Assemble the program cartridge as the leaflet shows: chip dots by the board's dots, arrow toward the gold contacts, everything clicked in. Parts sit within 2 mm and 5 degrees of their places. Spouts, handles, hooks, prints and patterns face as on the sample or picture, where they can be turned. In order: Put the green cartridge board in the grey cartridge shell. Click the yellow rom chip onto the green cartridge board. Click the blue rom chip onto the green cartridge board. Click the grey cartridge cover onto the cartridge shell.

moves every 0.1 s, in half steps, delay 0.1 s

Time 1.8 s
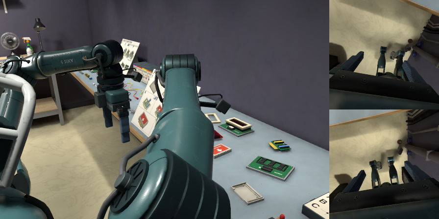C520 R506581377501600501550500413110e499540302 L465580431501600500550500413110e395541455

hold
R500498500 L500498500
R500490500e500490500 L500490500e500490500
R500478500e500478500 L500478500e500478500
R500466500e500466500 L500468500e500466500
R500460500e500460500 L500460500e500460500
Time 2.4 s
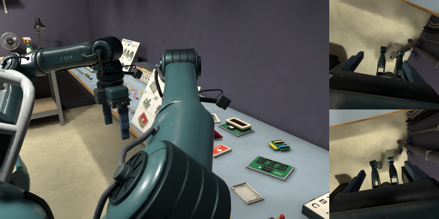C520 R506578377501600501550500413110e499538302 L465577431501600500550500413110e395539455

R500450500e499456502 L500450500e501456498
R500448500e499456502 L500448500e501456498
R500450500e499456502 L500450500e501456498
R500456500e500456500 L500456500e500456500
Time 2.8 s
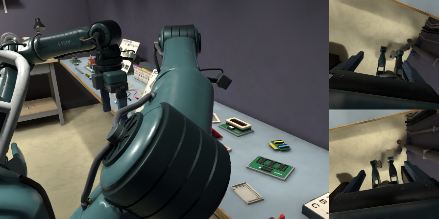C520 R506568377501600501550500413110e499529302 L465567431501600500550500413110e395530454

R500458500e500456500 L500456500e500456500
R500458500e500456500 L500458500e500456500
R500460500e500456500 L500458500e500456500
R500458500e500456500 L500458500e500456500
